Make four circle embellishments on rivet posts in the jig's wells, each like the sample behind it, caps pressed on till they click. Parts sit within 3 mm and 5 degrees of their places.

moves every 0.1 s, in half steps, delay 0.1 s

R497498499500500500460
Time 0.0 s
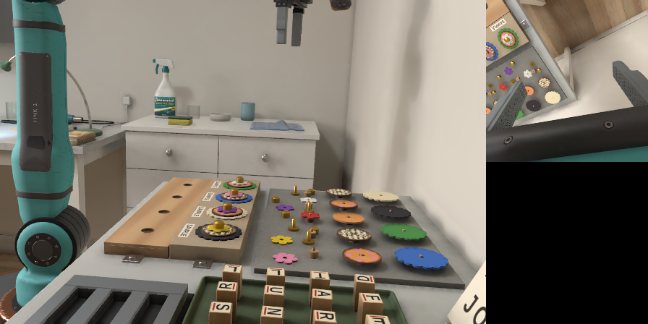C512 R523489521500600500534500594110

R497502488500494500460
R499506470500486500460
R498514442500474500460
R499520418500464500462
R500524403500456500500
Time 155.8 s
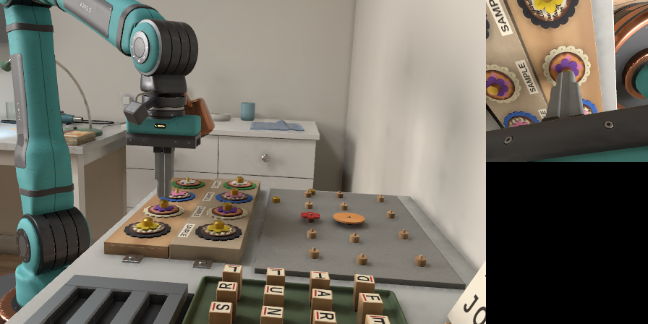C512 R468554437500600500400500509000

R498516501
R498522501
R498524501
R498530501
R500534500
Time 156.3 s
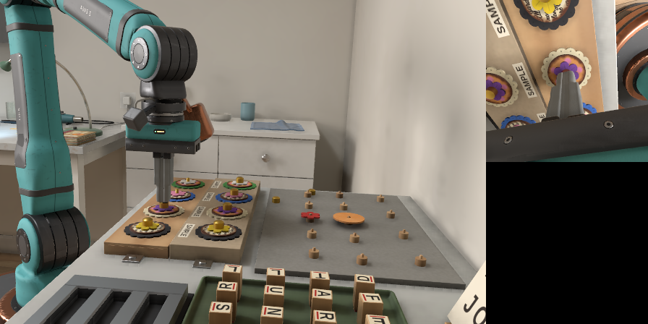C512 R468556437500600500400500509000

R500532500500500500500
hold
hold
R498494501
R503462503
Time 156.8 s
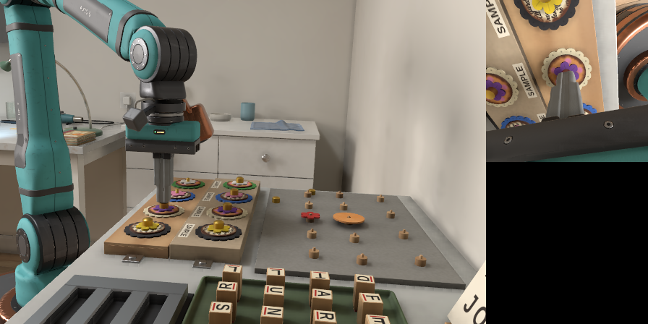C512 R468556437500600500400500509000

R521456515
R544460530500500500525
R573482548
R597494558
R612498569
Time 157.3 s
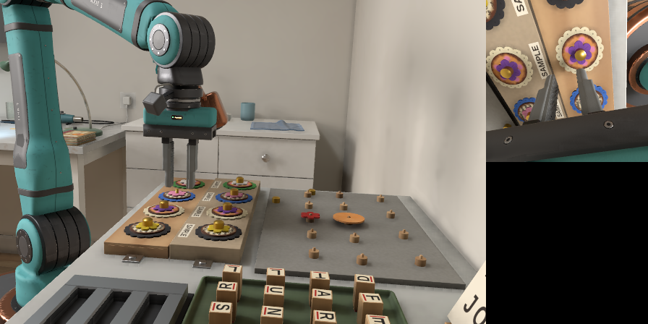C512 R474551441499600500400499509025

R618498573
R621496576
R621498574
R616506569
R606516565
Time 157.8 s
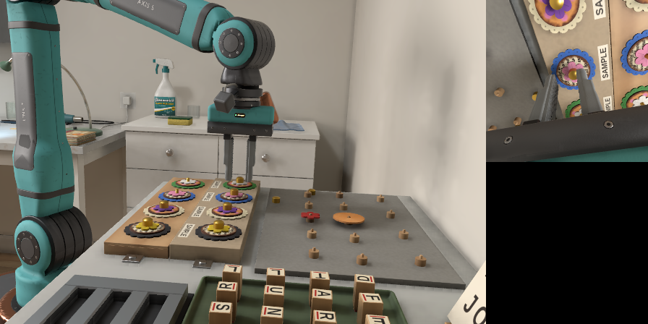C512 R501551456499600500400499509025

R586532552
R561542540
R535534523
hold
R503504503
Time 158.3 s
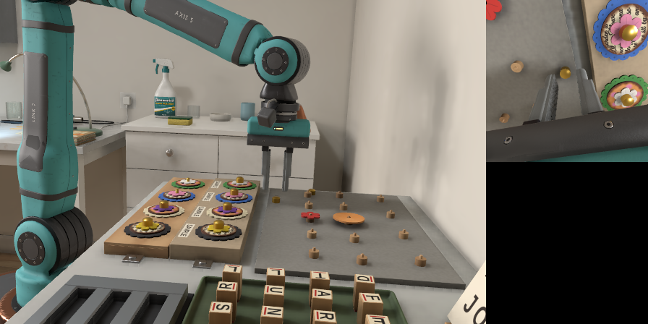C512 R516558465499600500400499509025

hold
hold
R500514500
R498528501
R498532501
R498522501
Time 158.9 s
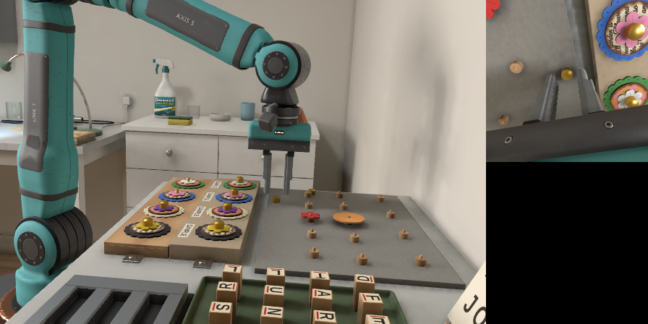C512 R517560465500600500400500509025

hold
hold
hold
R498498501499500498485
hold
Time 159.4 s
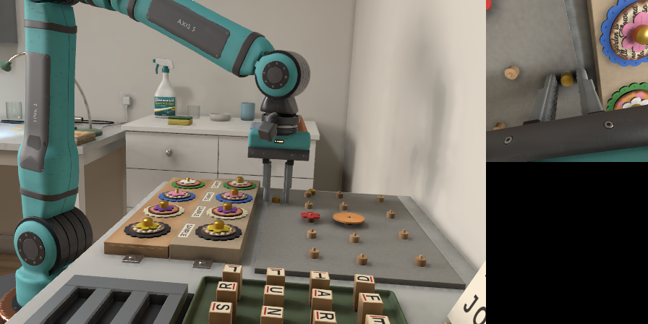C512 R517563465500600500400500509025

hold
hold
R498498501500500500495
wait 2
R498478501
R496458500
R478436498
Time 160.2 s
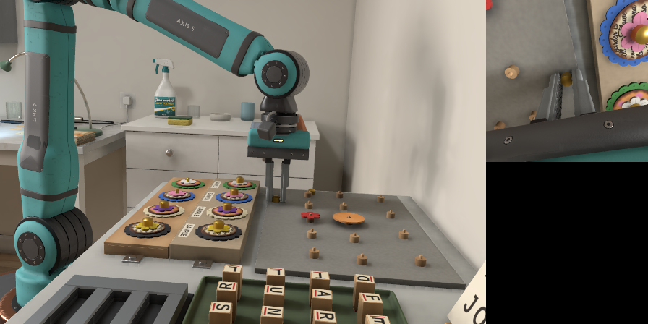C512 R516562465500600500400500509014

R455432495
R425446489
R402466488
R389484487
R383494487
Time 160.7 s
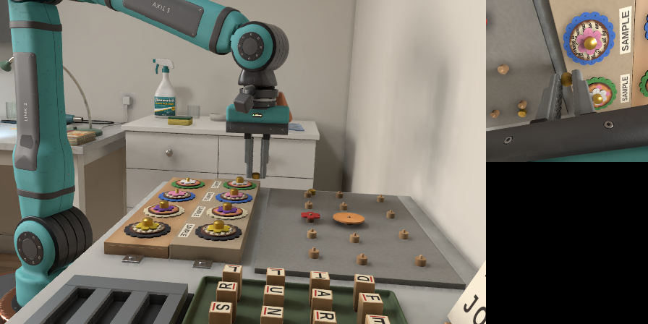C512 R504551464501600500400501509014

R382498485
R382500485
R388502485
R398508487
R418520490
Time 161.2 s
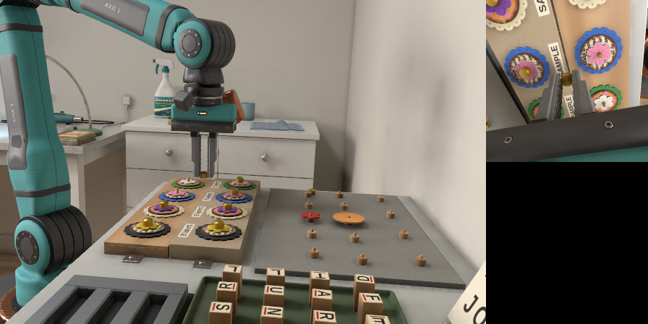C512 R480551461501600500400501509014

R439528492
R464522495
hold
hold
hold
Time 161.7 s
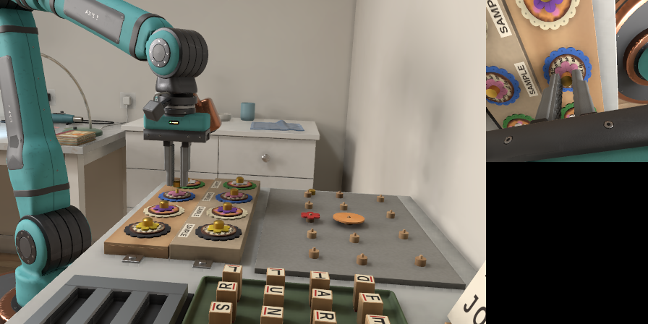C512 R471555459500600500400500509014

hold
R499502503
R499506503
R499510503
R498510501
R498510501
R498508501
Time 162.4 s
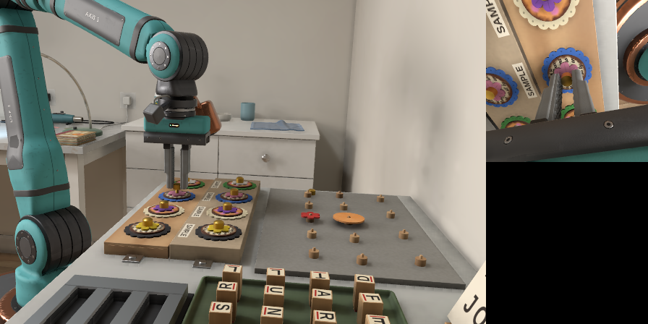C512 R471557460500600500400500509014

R498506501
hold
hold
R500500500500500500510
R500500500500500500509
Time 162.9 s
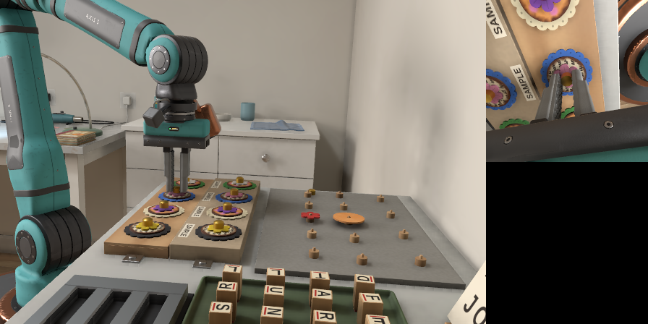C512 R470558460500600500400500509014

hold
hold
R498494501
R498482501
R498470501
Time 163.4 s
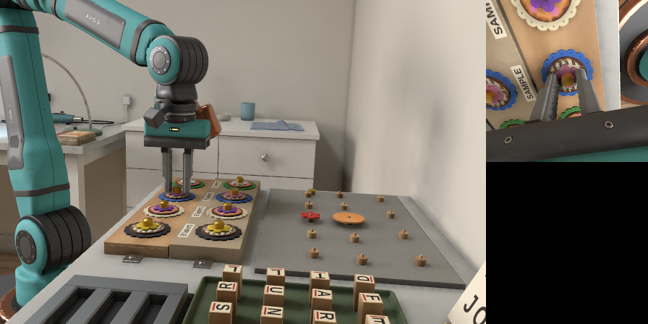C512 R471558460500600500400500509023

R498470501
R498480501
hold
R498496501
R498498501500500500477
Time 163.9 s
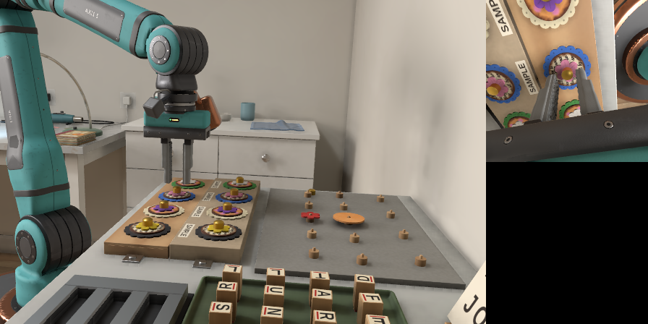C512 R471554460500600500400500509023

hold
hold
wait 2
R498504501
R498512501
R498520501
